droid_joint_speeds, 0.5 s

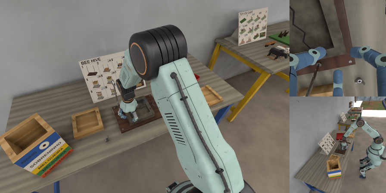R joints 2 37 102 0 33 -129, 485 -17 837, 1 0 -100, -61 79 -1, 47, tips 0 -32 146, 28 16 146, -27 16 147. Torso joints 272. Base. Camera 39 167 1521, 57 -37 -74, -54 -84 0

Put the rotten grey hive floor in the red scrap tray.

[0.01, 0.15, 0.00, 0.00, -0.15, -0.01, 0.66, 0.000, 0.000, 0.000, 0.000, 0.000, 0.000, 0.000, 0.000, 0.000, 0.000, 0.000, 0.000, 0.000]
